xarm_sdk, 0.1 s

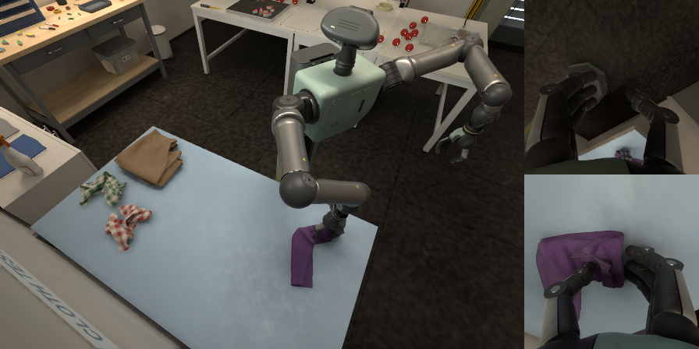R 391 -204 822, -4 -14 -99, 31 94 -14, 44, tips 0 -32 145, 23 29 146, 0 30 147, -23 30 147. L 406 421 994, 0 0 -100, 97 -23 0, 43, tips 0 31 145, 23 -30 146, 0 -30 147, -23 -30 147. Base. Camera 649 -659 1824, -53 29 -80, 48 88 0
right.set_servo_cartesian([391.2, -204.1, 821.7, -171.9, 0.3, 161.6])
right.set_gripper_position(297)
right.move_thumb(0.0, -32.0, 145.1)
right.move_index(23.0, 29.1, 146.4)
right.move_middle(0.0, 29.8, 146.5)
right.move_ring(-23.0, 29.8, 146.6)
left.set_servo_cartesian([405.7, 421.2, 993.9, 179.9, 0.0, 76.8])
left.set_gripper_position(293)
left.move_thumb(0.0, 31.4, 145.0)
left.move_index(23.0, -29.6, 146.3)
left.move_middle(0.0, -29.8, 146.8)
left.move_ring(-23.0, -29.7, 146.5)
base.move(0.0, 0.0, 0.0)

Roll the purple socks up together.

right.set_servo_cartesian([390.1, -204.8, 819.1, -171.5, 0.2, 161.6])
right.set_gripper_position(298)
right.move_thumb(0.0, -31.0, 145.1)
right.move_index(23.0, 32.2, 147.5)
right.move_middle(0.0, 30.8, 147.6)
right.move_ring(-23.0, 30.5, 147.2)
left.set_servo_cartesian([405.9, 421.0, 994.0, 179.9, 0.0, 76.8])
left.set_gripper_position(297)
left.move_thumb(0.0, 31.5, 144.9)
left.move_index(23.0, -29.8, 146.3)
left.move_middle(0.0, -29.6, 146.1)
left.move_ring(-23.0, -29.4, 146.0)
base.move(-0.1, -0.1, 0.0)
